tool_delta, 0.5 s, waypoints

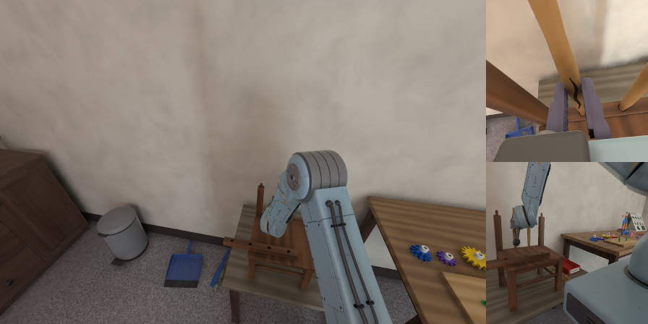R 145 617 603, 19 35 92, 98 0 -20, 15. Camera 1487, 0 57 82, 100 0 0

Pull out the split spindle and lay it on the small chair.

R536534435501481500485
